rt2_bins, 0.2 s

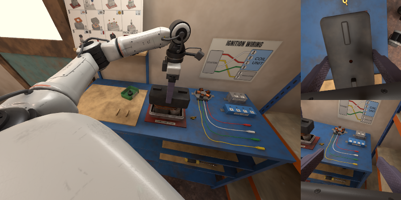R 382 -254 358, 73 47 -50, 57 -82 5, 128. L 491 253 167, 0 0 -100, -85 -52 0, 97. Base. Head 42 43. Camera 132 55 493, 54 49 -68, 67 -74 0

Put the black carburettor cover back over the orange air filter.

0 128 128 128 128 128 128 0 128 128 112 128 128 128 72 128 128 128 128 128
